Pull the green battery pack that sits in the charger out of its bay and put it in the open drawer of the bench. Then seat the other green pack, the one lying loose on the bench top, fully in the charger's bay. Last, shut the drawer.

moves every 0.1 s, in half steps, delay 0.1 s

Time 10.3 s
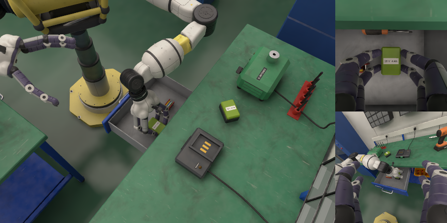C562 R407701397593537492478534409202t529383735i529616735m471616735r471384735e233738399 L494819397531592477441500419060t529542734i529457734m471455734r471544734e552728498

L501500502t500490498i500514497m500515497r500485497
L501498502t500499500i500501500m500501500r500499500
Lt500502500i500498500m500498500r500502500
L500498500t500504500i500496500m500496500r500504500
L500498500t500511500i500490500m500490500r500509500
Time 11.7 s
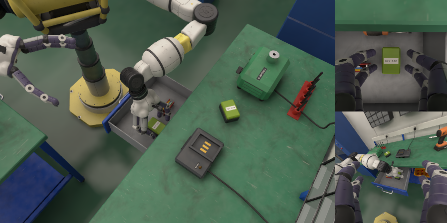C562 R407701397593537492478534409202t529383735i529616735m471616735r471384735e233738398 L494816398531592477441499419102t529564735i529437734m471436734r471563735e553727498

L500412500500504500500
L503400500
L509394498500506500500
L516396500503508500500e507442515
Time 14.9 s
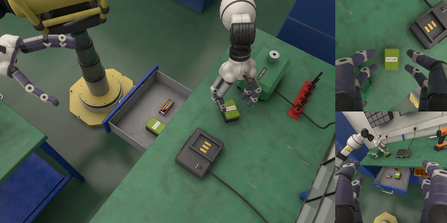C562 R407701397593537492478534409202t529383735i529616735m471616735r471384735e233737399 L586762403509593464403500474100t529563735i529438734m471437735r471563735e578712548

L499538498t500495500i500505500m500505500r500495500
L499548498t500495500i500505500m500505500r500495500
L499552498t500495500i500505500m500505500r500495500
L500548500t500495500i500505500m500505500r500495500
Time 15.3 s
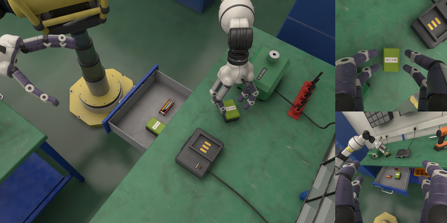C562 R407701397592537492478534409202t529383735i529616735m471616735r471384735e233737399 L585770403510593464403500474086t529556735i529444734m471444735r471556735e578715549

L500532500t500495500i500505500m500505500r500495500
L500516500t500495500i500505500m500505500r500495500
L498506501t500495500i500505500m500505500r500495500
Lt500495500i500505500m500505500r500495500
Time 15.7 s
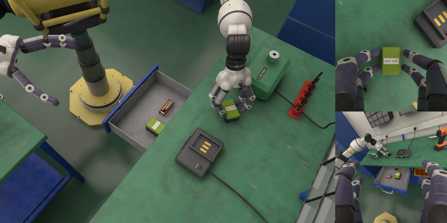C562 R407701397593537492478534408202t529383735i529616735m471616735r471384735e233737399 L586777403510593464403500474074t529550735i529450735m471449735r471550735e578718550

Lt500495500i500505500m500505500r500495500
Lt500495500i500505500m500505500r500495500
Lt500495500i500505500m500500499r500499500
Lt500496499i500506499m500507499r500493499
Lt500489497i500517496m500518496r500482496
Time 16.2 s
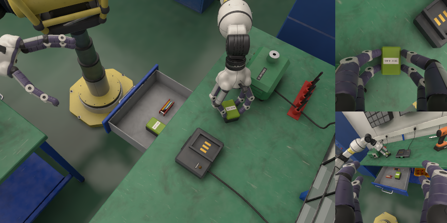C562 R407701397593537492478534409202t529383735i529616735m471616735r471384735e233737399 L585778403509593464403500474062t529543735i529455735m471454735r471545735e579718550

Lt500481494i500527492m500529492r500472492
L500496500t500480494i500529491m500530491r500470491
L500486500
L500468500
L500446500
L498432501
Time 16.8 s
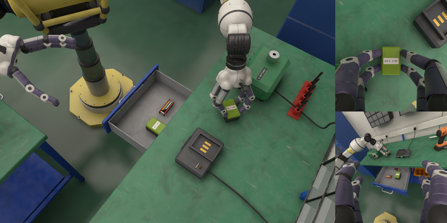C562 R407701397592537492478534409202t529383735i529616735m471616735r471384735e233737399 L586775403509593464403500474060t529542734i529457734m471455734r471544735e578717550

L497440500
L500456500
L500480500
hold
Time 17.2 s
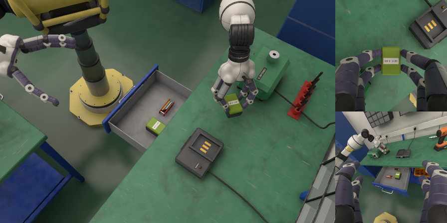C562 R407701397593537492478534409202t529383735i529616735m471616735r471384735e233737399 L585763403509593464403500475060t529542734i529457734m471455734r471544735e578713548

L500498500
hold
L500494500
L497484497500498500500e497486497
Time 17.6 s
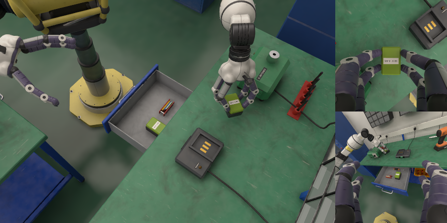C562 R407701397592537492478534409202t529383735i529616735m471616735r471384735e233737399 L585763403509593464403500474060t529542734i529457734m471455734r471544735e578713548

L492476491500496500500
L477470472499488498500
L463472448499480498500
L447478425502472499500
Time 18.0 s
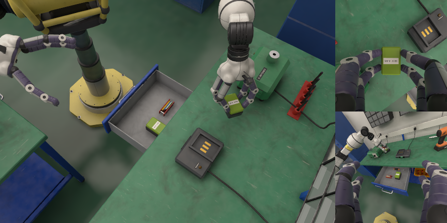C562 R407701397592537492478534408202t529383735i529616735m471616735r471384735e233738398 L583758399512593464405499468060t529542734i529457734m471455734r471544735e577710545

L437488412502466499500
L435494409500464497500
L436496408497464497500
L436496408497466497500
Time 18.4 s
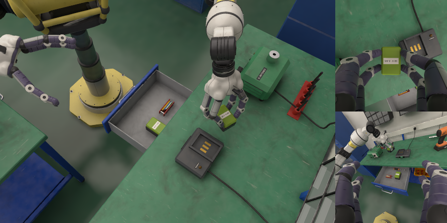C562 R407701397592537492478534409202t529383735i529616735m471616735r471384735e233738398 L570756380520593469417500445060t529542734i529457734m471455734r471544735e567706523

L435498409499466498500
L438498414497468497500
L443500420497470497500
L457510437497478497500
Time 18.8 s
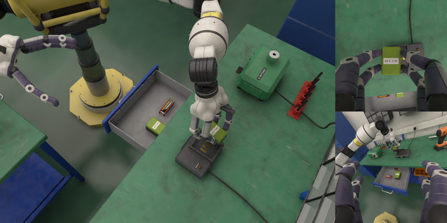C562 R407701397592537492478534409202t529383735i529616735m471616735r471384735e233737398 L556756361527593476434500425060t529542734i529457734m471455734r471544735e551702499

L471520457497486497500
L488522482496492495500
L498514494
L500506500
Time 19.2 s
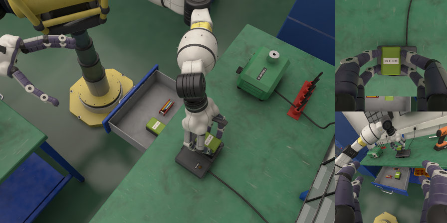C562 R407701397592537492478534409202t529383735i529616735m471616735r471384735e233738398 L551760354531593479442501418060t529542734i529457734m471455734r471544735e539703487

L500500500498502501500
hold
hold
L500506503
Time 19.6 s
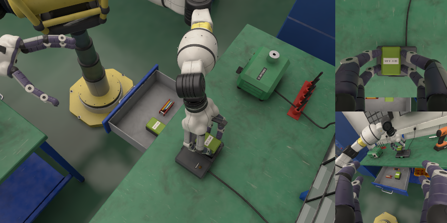C562 R407701397593537492478534409202t529383735i529616735m471616735r471384735e233738398 L551761353530593478441500419060t529542734i529457734m471455734r471544735e540703487

L499514506
L500518503
L501516502
L498516501
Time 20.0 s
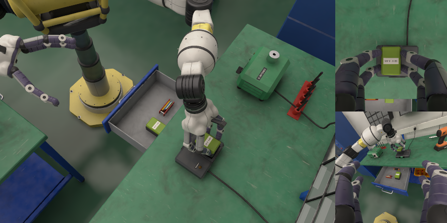C562 R407701397593537492478534409202t529383735i529616735m471616735r471384735e233738398 L551764354530593478441500419060t529542734i529457734m471455734r471544735e541705488

L498516501
L500512500
L499508498
hold
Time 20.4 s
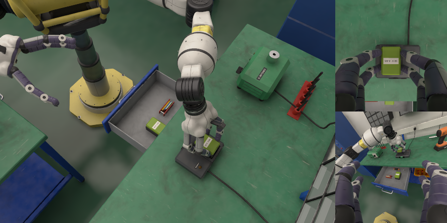C562 R407701397592537492478534409202t529383735i529616735m471616735r471384735e233738398 L551768354530593478441500419060t529542734i529457734m471455734r471544735e542707488

L498502501
hold
hold
L500502500t500490498i500514497m500515497r500485497
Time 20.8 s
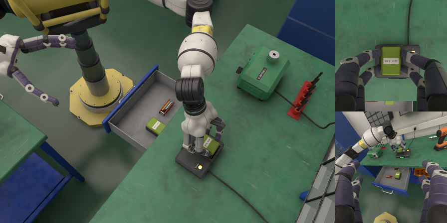C562 R407701397593537492478534409202t529383735i529616735m471616735r471384735e233738398 L551768354530593478441500419060t529542734i529457734m471455734r471544735e542707488

L500498500t500499500i500501500m500501500r500499500
Lt500502500i500498500m500498500r500502500
Lt500504500i500496500m500496500r500504500
Lt500511500i500490500m500490500r500510500
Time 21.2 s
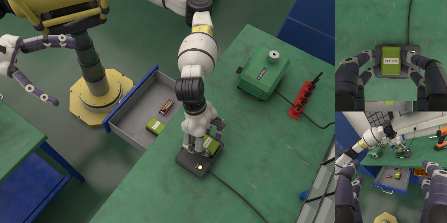C562 R407701397593537492478534409202t529383735i529616735m471616735r471384735e233738398 L551768354530593478441500419064t529544735i529454735m471453734r471547735e542707488

Lt500521500i500480500m500480500r500519500
Lt500516500i500485500m500486500r500514500
Lm500493500
hold
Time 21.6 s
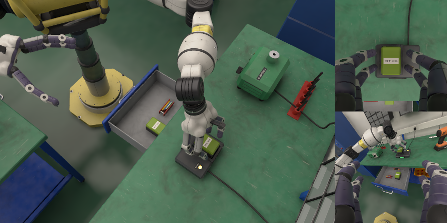C562 R407701397593537492478534409202t529383735i529616735m471616735r471384735e233738398 L551768354530593478441500419101t529564735i529437735m471436735r471563735e542707488

R501502502t500506500i500494500m500494500r500506500 L500498500
R505508506500500503500t500512500i500488500m500488500r500512500 L500490500
R508518514499502506500t500511500i500489500m500489500r500511500 L500480500
R516534526500504510500t500508500i500489500m500489500r500511500 L500462500
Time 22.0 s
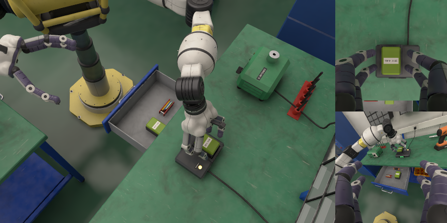C562 R408702398592538492478534408188t529393735i529607735m471607735r471393735e234738398 L551766354530593478441500419102t529564735i529437735m471436735r471564735e542706488

R523550535500504516500t500506500i500489500m500489500r500511500 L498446501
R530566547499506518500t500505500i500489500m500489500r500511500 L495428509
R535572554499506521500t500506499i500489499m500489499r500510499 L493420521500500500500
R538578560499506524500t500507500i500489500m500489500r500511500 L486418534
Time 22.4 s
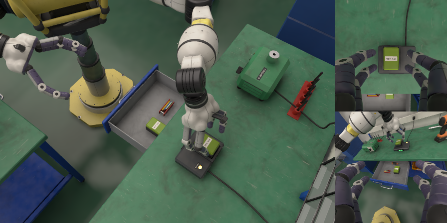C562 R413715406587549488470531410166t529401735i529593735m471593735r471407735e240735395 L550753355530593478441500419102t529564735i529437735m471436735r471564735e541701488

R538576557500506526500t500508500i500489500m500489500r500511500 L482430545e519460533
R539580558500506526500t500509500i500488500m500488500r500512500 L481444546
R538578557500506526500t500509500i500488500m500488500r500511500 L486456540
R538578557500506526500t500509500i500488500m500488500r500512500 L489472527
